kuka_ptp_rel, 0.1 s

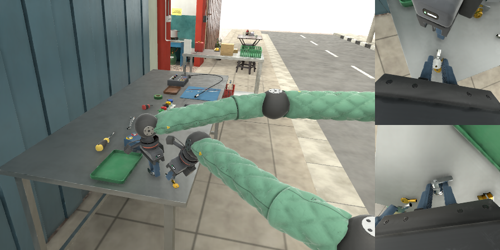R joints 86 18 -93 37 -91 91 -15, 1065 -269 20, -12 -9 -99, 57 -82 0, 24. L joints 83 8 -89 68 70 -55 23, 994 -204 53, 43 -37 -83, -65 -76 0, 21. Torso joints 601. Camera 943 611 628, 0 -91 -41, -100 -2 3

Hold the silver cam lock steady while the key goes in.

R: PTP_REL {A1 0.27, A2 0.09, A3 0.29, A4 0.00, A5 0.38, A6 0.58, A7 3.35}
R: GRIP(0.1)
L: GRIP(0.0)
